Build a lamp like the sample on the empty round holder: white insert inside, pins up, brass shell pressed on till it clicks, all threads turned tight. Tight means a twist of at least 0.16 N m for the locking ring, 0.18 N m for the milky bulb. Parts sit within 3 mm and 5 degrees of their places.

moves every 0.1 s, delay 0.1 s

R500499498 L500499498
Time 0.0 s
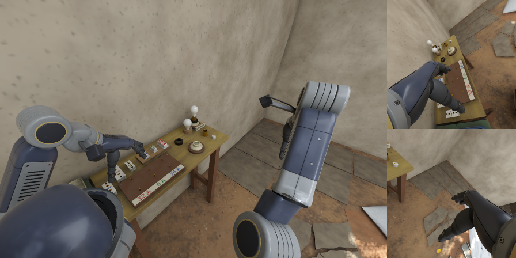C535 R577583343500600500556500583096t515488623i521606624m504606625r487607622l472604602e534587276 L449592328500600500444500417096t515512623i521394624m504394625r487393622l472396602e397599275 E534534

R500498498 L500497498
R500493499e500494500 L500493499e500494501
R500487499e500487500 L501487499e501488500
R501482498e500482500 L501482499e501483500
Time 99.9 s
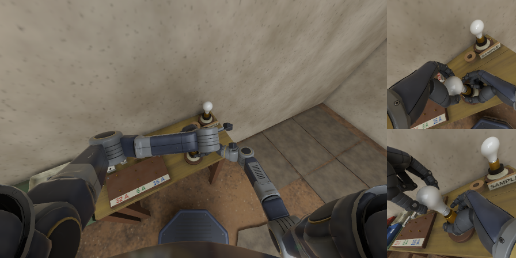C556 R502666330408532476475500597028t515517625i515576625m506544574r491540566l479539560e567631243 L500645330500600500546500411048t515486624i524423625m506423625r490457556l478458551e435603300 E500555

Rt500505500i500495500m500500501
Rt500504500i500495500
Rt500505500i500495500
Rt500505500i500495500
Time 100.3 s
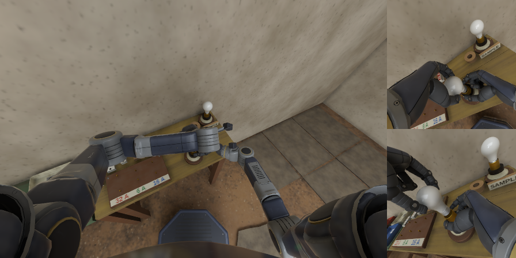C556 R502666330408532476475500597019t515522625i515570625m506544574r491540566l479539560e567631243 L500645330500600500546500411048t515486624i524423625m506423625r490457556l478458551e435603300 E500555

Rt500505500i500495500
Rt500507498i500493498
Rt502522493i503478493m500500497r500500498l500501498
Rt504535486i506466485r500500497l500500497
Rt505539483i507463482m500500497l501500497
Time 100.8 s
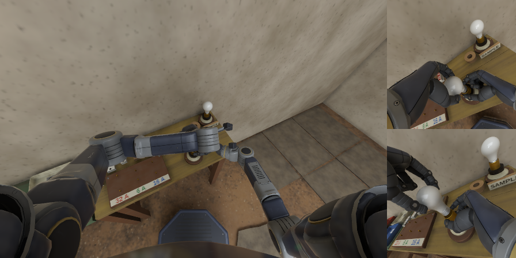C556 R502666330408532476475500597014t515526624i515567625m506544573r491540565l479539559e568631243 L500645330500600500546500411048t515486624i524423625m506423625r490457556l478458551e435603300 E500555

Rt504539483i507462482m500500497r500500497l501500497
Rm500500497r500500497
Rm500500497l500500498
Rm500500497r500500497l500500498 Lt501488499m500507498
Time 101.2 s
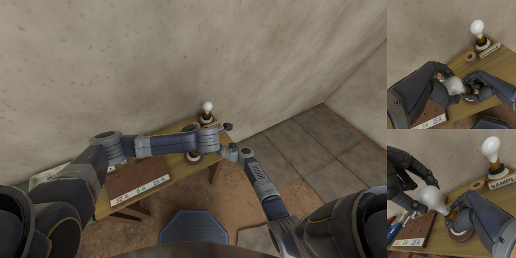C556 R501666330408532476475500597013t515527624i515567625m506544569r491540561l479539555e567631244 L500645330500600500546500411048t515486624i524423625m506423625r490457556l478458551e435603300 E500555

hold
Rm500500497r499500497l500501498
hold
R501500499m500500497r500501498l500501498
R501501499
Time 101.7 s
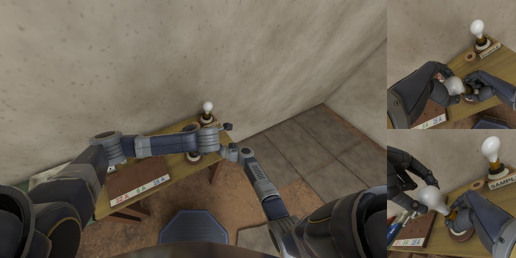C556 R501666330408532476475500597013t515527624i515567625m506544565r490540558l479540552e568631244 L500645330500600500546500411048t515486624i524423625m506424625r490457556l478458551e435603300 E500555

R501503499
R501504499500500500500m500501499r499502499l500501499
R501505499
R501506499
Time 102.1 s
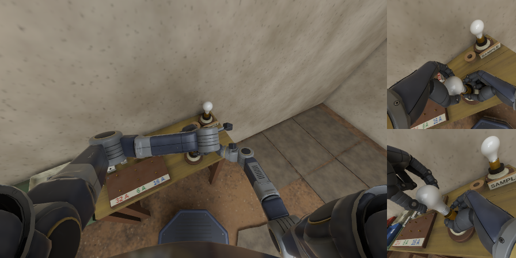C556 R502666330408531476475500597014t516527624i516567625m506544563r490541556l478541551e568631244 L500645330500600500546501411048t515486624i524423625m506424625r490457556l478458551e435603300 E500555

R501507499
R501507499
hold
hold
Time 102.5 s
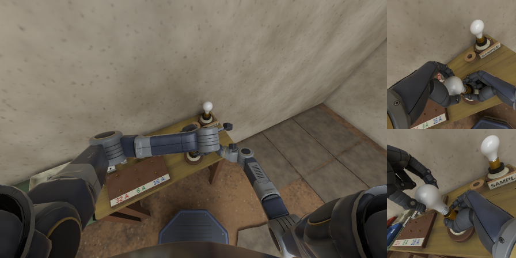C556 R502667330408530476475499597014t518527624i516567625m506545563r490542556l478541551e568631245 L500645330500600500546500411048t515486624i524423625m506424625r490457556l478458551e435603301 E500555

L499501500
L499502500
L499504500
Rt500538483i506462481r500501499 L500505500
L500506500
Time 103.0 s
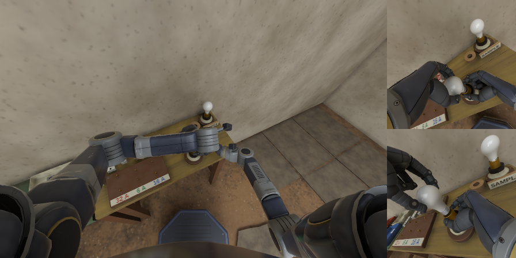C556 R502667330408530476475499597014t518527624i516567625m506545563r490542556l478541551e568631245 L500646330500600500546501411048t515486624i524423625m506424625r490457556l478458551e435603300 E500555

L500506500
L500504501
L500502501
L500501500
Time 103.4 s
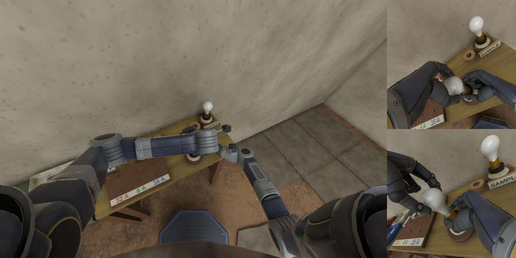C556 R502667330408530476475500597014t518527624i516567625m506545563r490543556l478541550e568631245 L500649330500600500546500411048t516486624i524423625m506424625r490457556l478458551e435604299 E500555

hold
hold
Rt499538483 L500501500500512500500t500483498i500507500m500509498e488494502
L501501500500526500500t500482497i500507499m500509497
L501501500500539500500t500481497i500508499m500510497e462485499
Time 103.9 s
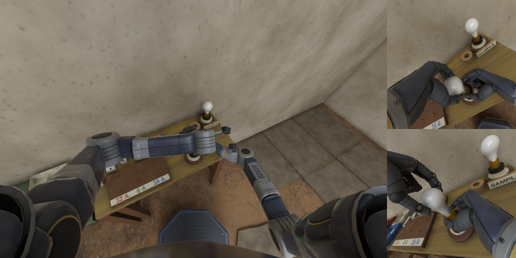C556 R501667331408530476475500597014t518527624i516567625m506545563r490543556l478541550e568631245 L500649331500600500534500406047t515486624i524424625m506424625r490457556l478458551e433603300 E500555

L501501500500549500500
L501501499500554500500e451470496
L502501499500554500500
L502501498499551500500e469458503
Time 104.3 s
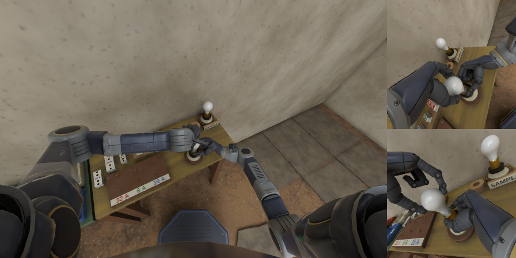C556 R502667331408531476475500597014t518527624i516567625m506545563r490543556l478541550e568631245 L501649331499600500462500407047t515486624i525424625m506424625r490457556l478458551e415594299 E500555

L501501497499547500500e481449510
L501501498499540499500
L501501498499531499500
L501500498500525499500
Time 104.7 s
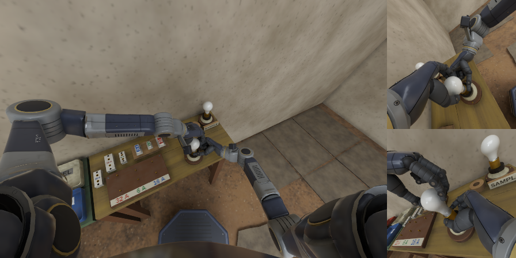C556 R502667330408530476475500597014t518527624i516567625m506545563r490543556l478541550e568631245 L501649330499600500413499450047t514486624i525424625m506424625r490457556l478458551e406573303 E500555

Rt498538483 L501500499500523499500
L501500499500524500500t503481497e501510499
L501500498500528500500e497537491
L501500498500531500500e502549489
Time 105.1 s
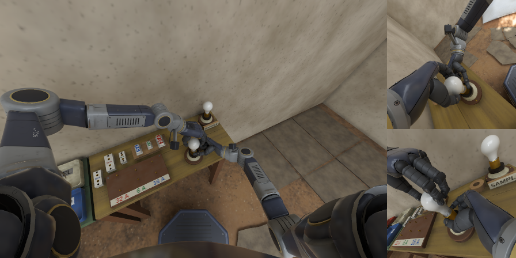C556 R502667330408530476475500597014t517527624i516567625m506545563r490543556l478541550e568631245 L501649330499600500401499485047t515486624i525424625m506424625r490457556l478458551e408567305 E500555

L501500497500533500500
L500501497499541500500
L500501497499549500500
L500501497500553500500
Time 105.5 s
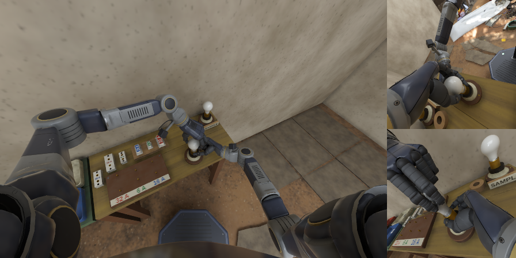C556 R502667330408531476475500597014t517527624i516567625m506545563r490543556l478541550e568631245 L501649330500600500409500541047t515486624i525424625m506424625r490457556l478458551e413582304 E500555

L500501497500554500500e551493521
L500500497500546501500
L499500497500535501500
L499500497500521501500
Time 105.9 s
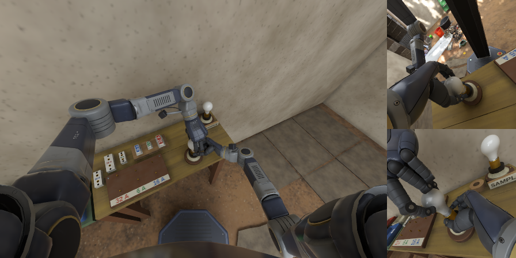C556 R501667330408530476475500597014t517527624i516567625m506545563r490543556l478541550e568631244 L501650329501600500458500591047t515487624i524425625m506425625r490457556l478458551e432581311 E500555

L499500498500508501500
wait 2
Lt501488499i499503500m500505499
Lt500498500i500501500m500501500
L499497498t500501500i500499500m500499500
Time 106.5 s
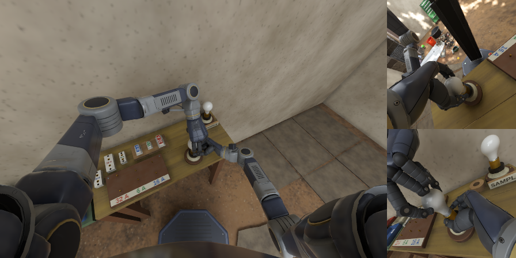C556 R501667330408530476475500597014t517527624i516567625m506545563r490543556l478541550e568631244 L501650329501600500470500595047t515487624i524425625m506425625r490457556l478458551e437580313 E500555

L499495498500498501500t500502500i500497500m500497500
L500496500500489501500t501502500i500495500m500496500e490497499
Rt497538483i505462481 L501498501501477500500t501503500i500491500m500492500r500501501l500501501e478500496
L500500501501465500500r500503503l500501504
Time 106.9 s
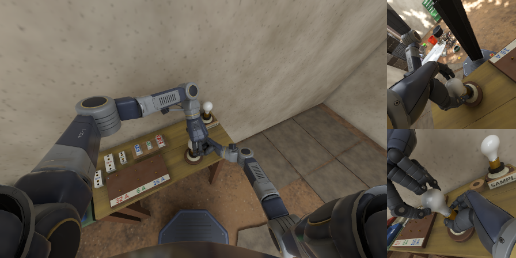C556 R501667330408530476475500597014t517527624i516567625m506545563r490543556l478541550e568631244 L501648329500600499463500593054t515492624i524422625m506423625r490457556l478458551e435579313 E500555

L500500500500456500500t500501500m500495500r500502506l500501503e458508485
L500500500500453500500t500498500r500501504l501501506
R501505499 L500500501501453500500r500500503l501501504e460502481
L501500501501454500500i499500500r500500502l501501504
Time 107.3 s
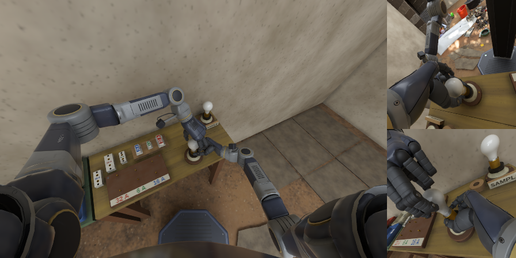C556 R502667330408531476475500597014t517527624i518567625m506545563r490543556l478541550e568631245 L501648329499600500416500554063t515493624i524415625m506416625r490460561l478460555e418582307 E500555

L501499501500457500500r500500502l500500502e474490488
L501500501500461500500r500500502
L500500500500464500500r500500502l500500501e487495493
L500500499500465499500r500500502e490519485
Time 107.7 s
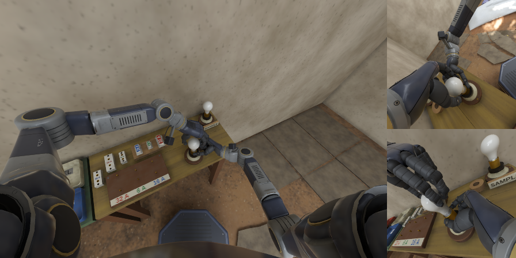C556 R502667330408531476475500597014t517527624i518567625m506545563r490543556l478541550e568631245 L501648330499600500400499492061t515492624i523415625m506416625r490460564l478461559e407578302 E500555

L501500500500465500500r500500502e496532483
L501500501501464500500
L500500502501462500500
L500500502500458501500
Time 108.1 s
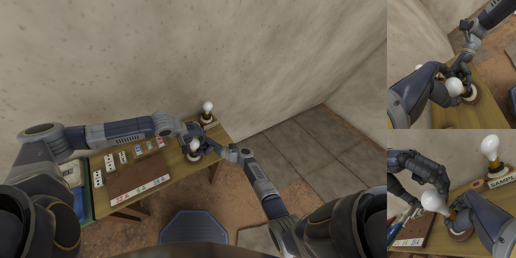C556 R502667330408531476475500597014t517527624i518567625m506545563r490543556l478541550e568631245 L501648330500600500418500442061t515492624i523415625m506416625r490460566l479461560e405589295 E500555

L499500501500454501500e530536494
L499500501501451501500
L499501501501451501500e544525503
L498502500500451501500e546514509
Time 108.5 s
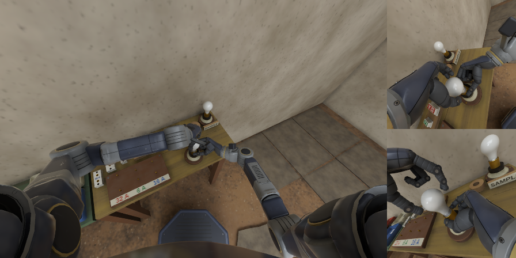C556 R502667331408531476475500597014t517527624i518567625m506545563r490543556l478541550e568631245 L501648331501600500473500404061t515492624i523415625m506416625r490460566l479461560e416604292 E500555

L498501499499454502500e545508511
L499501498499463502500
L499501498500474502500
L499501499500486501500
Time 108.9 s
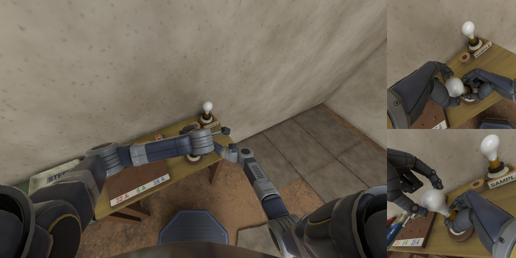C556 R501667330408530476475500597014t517527624i518567625m506545563r490543556l478541550e568631245 L500648331501600500538500408061t515492624i523415625m506416625r490460566l479461560e434610294 E500555

hold
hold
hold
hold
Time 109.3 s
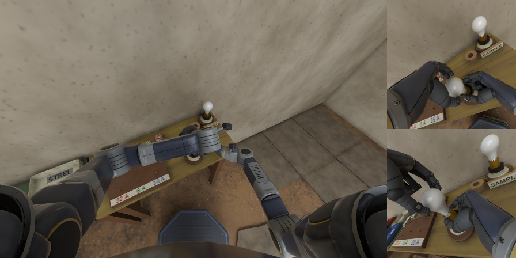C556 R501667330408530476475500597014t517527624i518567625m506545563r490543556l478541550e568631245 L500648331500600500549500413061t515492624i523415625m506416625r490460566l479461560e438610294 E500555

hold
L500500500
hold
L500500500
hold
Rt499538483 Lt500497500i500502500m500501500
Lt500494500i500505500m500505500
hold
L500500499t499495500i500505500m500504500
Lt499500500i500505500m500504500
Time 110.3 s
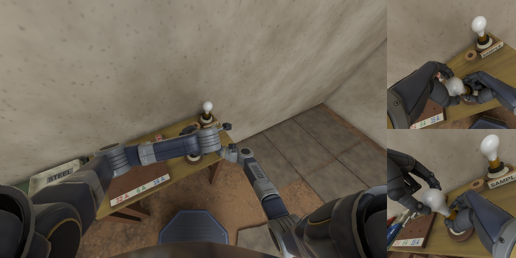C556 R501667330408530476475500597014t517527624i518567625m506545563r490543556l478541550e568631245 L500648331500600500549500413054t515489624i523419625m506419625r490460566l479461560e438610294 E500555

Li500505500m500504500
Lt500501500i501500500m500504500
L500501499500508500500t500497500i500501500m501500500
L501501499500520500500t500490500i500503500m500502500r500500499l500500499e480496500
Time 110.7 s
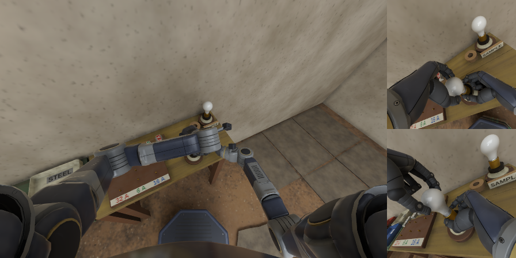C556 R501667330408530476475500597014t517527624i518567625m506545563r490543556l478541550e568631245 L500648331500600500549500413051t515489624i524423625m506423625r490460566l479461560e438610294 E500555

L501501499500532500500t500483498i499507499m500505499r500500497l501500497
L501500500499542500500t501482498i499509499m500508499e458488497
L501501500499547500500t501481497i499510498m500509498r500500497e453481496
L500501500500548500500m500509498r500500497l501500497
